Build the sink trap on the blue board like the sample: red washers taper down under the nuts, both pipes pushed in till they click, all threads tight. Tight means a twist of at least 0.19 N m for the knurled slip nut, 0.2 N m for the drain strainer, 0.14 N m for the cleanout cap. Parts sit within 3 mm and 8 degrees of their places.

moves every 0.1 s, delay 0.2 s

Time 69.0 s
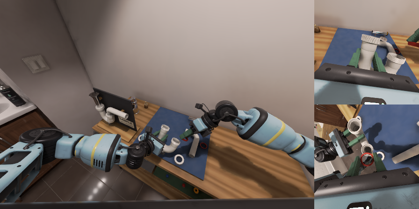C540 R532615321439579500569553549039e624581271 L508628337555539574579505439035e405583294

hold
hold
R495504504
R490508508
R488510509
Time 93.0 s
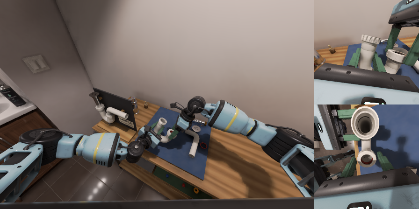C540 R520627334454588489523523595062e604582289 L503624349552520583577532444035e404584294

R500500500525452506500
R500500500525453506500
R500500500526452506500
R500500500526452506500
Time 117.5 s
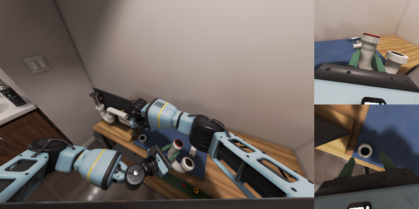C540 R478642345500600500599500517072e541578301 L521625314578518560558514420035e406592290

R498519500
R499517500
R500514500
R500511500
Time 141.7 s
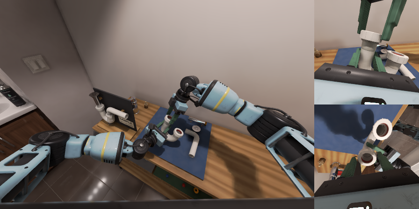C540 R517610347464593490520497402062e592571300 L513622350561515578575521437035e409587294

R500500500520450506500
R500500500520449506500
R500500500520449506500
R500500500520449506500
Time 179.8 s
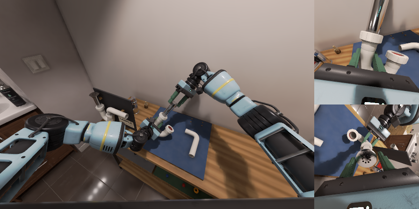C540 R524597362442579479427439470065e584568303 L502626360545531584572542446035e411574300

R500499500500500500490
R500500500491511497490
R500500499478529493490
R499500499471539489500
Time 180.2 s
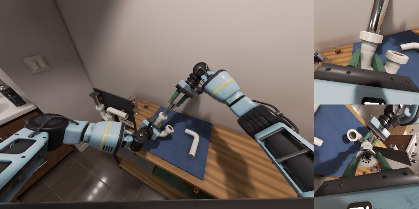C540 R524597362442579479427439470056e584568303 L502626360545531584572542446035e411574300

R500500499468542488500
R500500500468542488500
R501501500468542487500
R501501499467542486500
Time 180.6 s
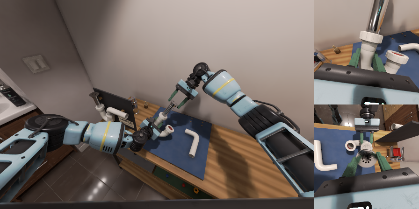C540 R524597362441578480423453543056e585568303 L502626360545530584573541446035e411574300

R501500498466542486500
R500500498466541487500
R500500498466541488500
R500500498466541488500
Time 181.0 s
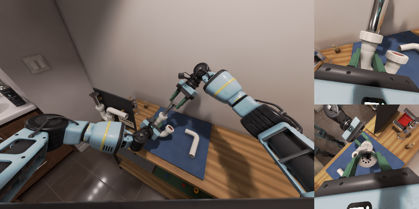C540 R524597362441578482467497594056e586568302 L502626360545531584573541446035e411574300

R500500498466541488500
R499499498466541489500e494499502
R499499499466542490500
R499500499466542490500
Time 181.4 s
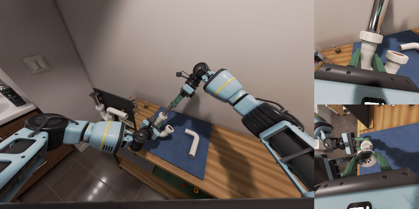C540 R524597362442580481531543585056e587566303 L502626360545531584573542446035e411573300

R499500499467542490500
R499499499468542489500
R499499499468542489500
R499500500468543489500
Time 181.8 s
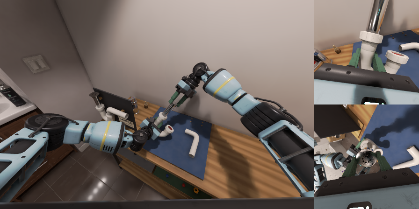C540 R524597362442579480576561521056e586566303 L502626360545531584573542446035e411574300

R500501500468543488500
R500501500467543487500
R501501500467542487500
R501501499467542487500
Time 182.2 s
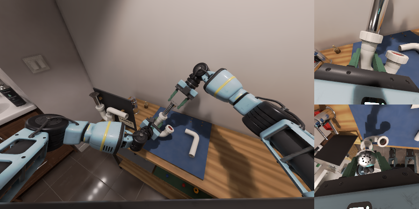C540 R523597362441578480576545453056e587565303 L502626360545531584573541446035e411574300

R501501498467541487500
R500500498466541487500
R500500498465541487500
R500500498465541488500
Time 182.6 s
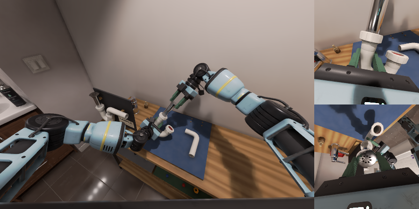C540 R524597362441578482522494403056e588564302 L502626360545531584573541445035e411574300

R499500498466541489500
R499500498474530492500
R499499498487513497500
hold
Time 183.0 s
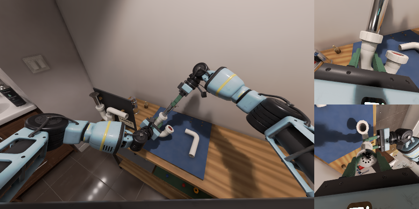C540 R524597362442579481460452422056e588561303 L502626360545531584572543445035e411573300

hold
R499500498499499502510
hold
hold
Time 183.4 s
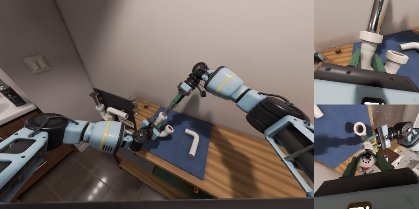C540 R524597362443580481453449428056e588561303 L502626360545531584572543445035e411573300

hold
R500499500503495501500
R500499500515480506500
R500500501526465510500
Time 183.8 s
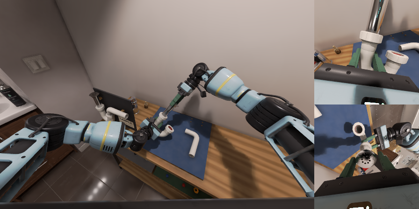C540 R524597362442579479455448427066e588561303 L502626361545531584572543446035e411574300

R501501500531459512500
R500500500532457512500
R500500500532457512500
R500500500532457512500
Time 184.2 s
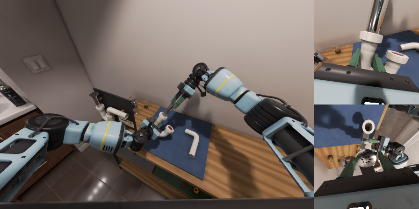C540 R524597362441578479506478403066e587562303 L502626360545531584572542446035e411574300

R500500500533458512500
R500499500533458512500
R500499500532457512500
R500500500532457512500
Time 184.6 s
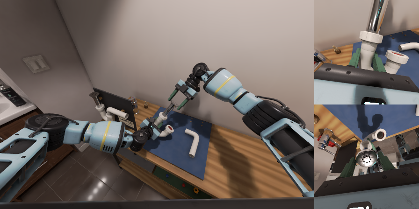C540 R524597362442578479563528428066e587564303 L502626360545531584572542446035e411574300

R500501500532458512500
R500500500532458512500
R500500500532457512500
R500500500532457512500
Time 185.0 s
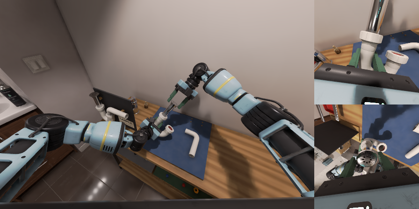C540 R524597362441578479580560500066e586565303 L502626360545531584572542446035e411574300

R500500499532458512500
R500499499533458512500
R500500500533457512500
R500500500532457512500
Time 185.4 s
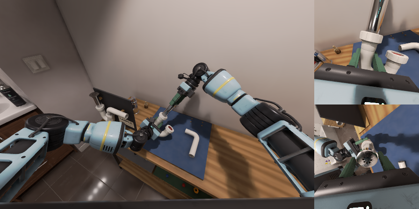C540 R524597362442578479546553571066e586566303 L502626360545531584572542446035e411574300

R499500500532457512500
R500500500532458512500
R500500500532458511500
R501500500532457511500
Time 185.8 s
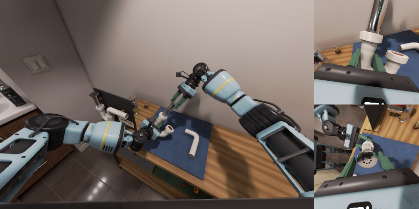C540 R523597362441578479490518598066e585567303 L502626360545531584572542446035e411574300

R500499500532457512500
R500500500532457512500
R500500500532458512500
R500500500532458512500
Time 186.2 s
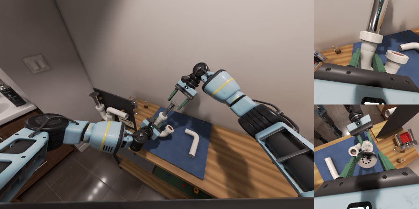C540 R524597362442579479430464561066e585568303 L502626361545531584572542446035e411574300

R500500500532457512500
R499500499529461510500
R499500500517477506500
R500500500506492502500
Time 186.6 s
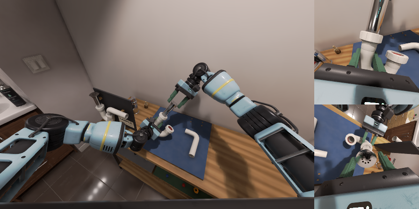C540 R524597362441578479422438486066e584569303 L502626361545531584572542446035e411574300

hold
hold
R500500500499501500460
R500500500499501500460
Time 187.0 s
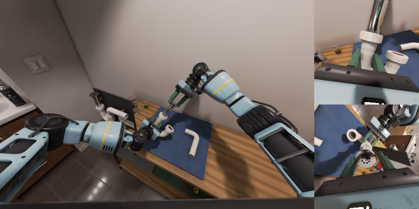C540 R523597362442579479427438470066e584569303 L502626361545531584572542446035e411574300

R500500500500500500460
R500500499500500500490
R500500499497504499490
R500500500485519495490
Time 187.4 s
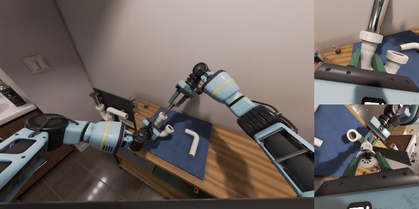C540 R524597362442579479427438470056e584569303 L502626361545530584572542446035e411574300

R499499500474535490500
R499500500469542488500
R500500499468542488500
R501501499468542487500
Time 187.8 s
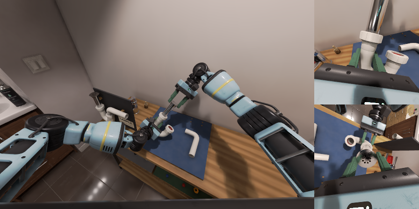C540 R523597362441578479420441505056e584569303 L502626360545530584573542446035e411574300

R501501499467542486500
R501501499467542486500
R501500499466541487500
R501500498466541487500
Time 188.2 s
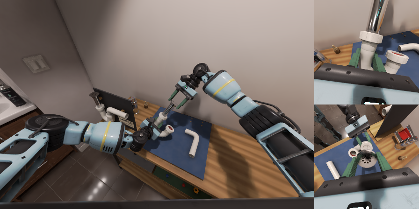C540 R523597362440578481446478581056e585568303 L502626360545531584573541446035e411574300

R500500498466541487500
R500500498466541488500
R499500498466541488500
R499499498466541489500
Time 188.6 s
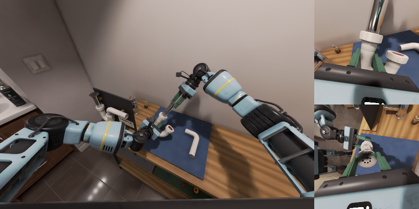C540 R524597362441579482499522598056e586567302 L502626360545531584573542446035e411574300

R499499498466541489500
R499500498466542489500
R499499499467543490500e498501501
R499499500468543489500
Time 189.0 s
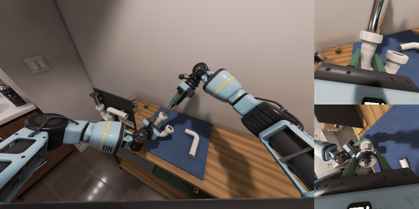C540 R524598362442579480558557558056e586566303 L502626360545531584572542446035e411573300

R499500500468542489500
R499500499468542489500
R500500499468543488500
R500500499467543487500
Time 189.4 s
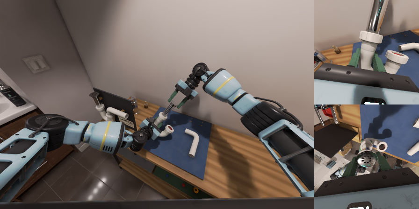C540 R523597362441578479580553472056e586565303 L502626361545530584573542446035e411574300

R500501499467542487500
R501501499467541487500
R501501499466542487500
R500501498466541487500
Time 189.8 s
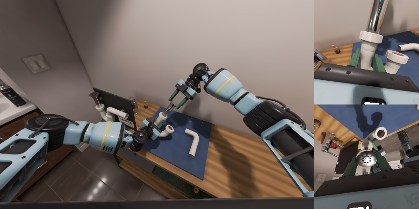C540 R523597362440578481545513412056e587564303 L502626360545531584573541446035e411574300

R500500498466541487500
R499500498466541488500
R499500498469537490500
R499500498480522495500
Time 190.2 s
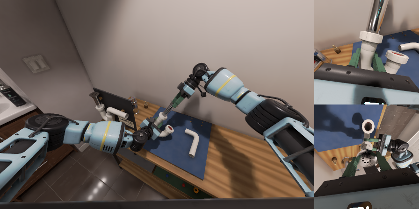C540 R524598362442579482481465408055e588563303 L502626360545531584573542446035e411574300

R499499498492507499500
hold
hold
R499499499499498501510
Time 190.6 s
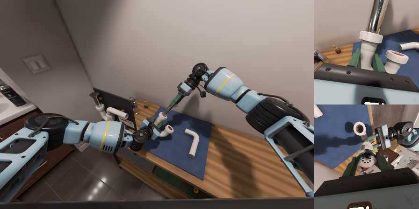C540 R524598362442579481454449428055e588561303 L502626360545531584572542446035e411573300

hold
hold
hold
R500500500503496502500
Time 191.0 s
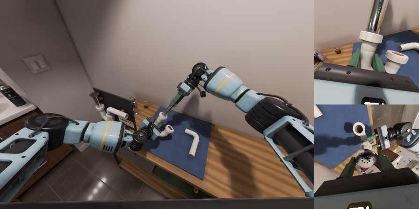C540 R523598362442579480455448427065e587561303 L502626361545531584572543446035e411574300

R500500500515481506500
R501500500526465510500
R501500500531458512500
R500500500532457512500
